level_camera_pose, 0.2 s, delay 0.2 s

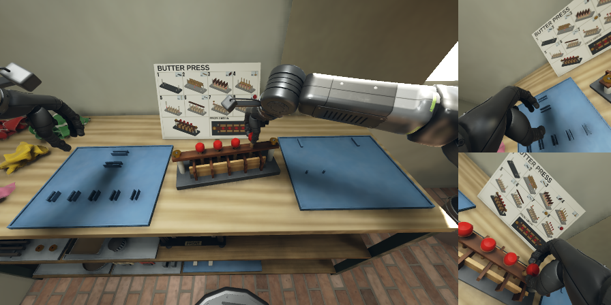R 68 346 409, 0 100 0, -16 0 99, 21, tips 15 28 124, 24 63 125, 7 65 125, -10 42 58, -22 41 53. L -377 258 302, 0 100 0, 16 0 -99, 36, tips 15 -21 124, 24 -72 126, 7 -72 125, -10 -40 66, -21 -39 59. Base. Head 6 37. Camera 497, -1 72 70, 100 1 0
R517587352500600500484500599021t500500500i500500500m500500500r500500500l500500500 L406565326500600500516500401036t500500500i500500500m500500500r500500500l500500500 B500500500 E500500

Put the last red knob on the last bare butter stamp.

R517589352500600500484500599006t500508498i499498499m500496499 Li501500500
